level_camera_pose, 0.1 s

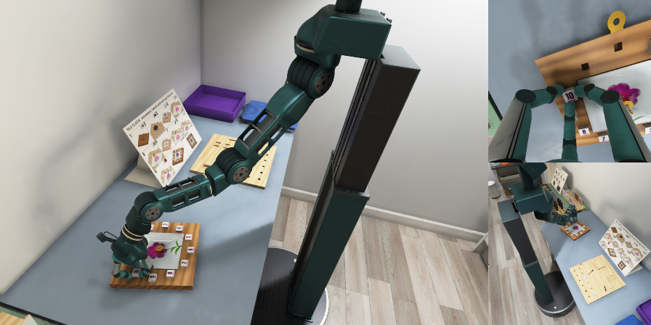R -256 816 502, 0 100 0, 73 0 69, 21, tips 0 -20 152, 15 9 152, -16 10 152. Base. Camera 857, 5 60 80, 100 -9 0
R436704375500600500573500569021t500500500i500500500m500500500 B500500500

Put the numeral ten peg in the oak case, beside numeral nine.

R436704376500600500573500569007t500502499i499499500m502498499
